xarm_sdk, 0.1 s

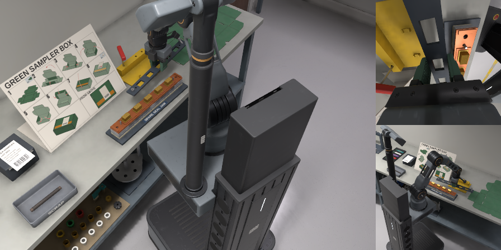R 471 -48 109, 0 -1 -100, -93 -36 1, 38. Base. Camera -544 569 1168, 50 -38 -77, -59 -81 2
arm.set_servo_cartesian([470.8, -47.7, 108.5, 179.7, -0.3, -68.6])
arm.set_gripper_position(341)
base.move(0.0, 0.0, 0.0)

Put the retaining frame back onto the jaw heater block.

arm.set_servo_cartesian([444.7, -12.2, 115.5, 179.5, 0.1, -70.1])
arm.set_gripper_position(252)
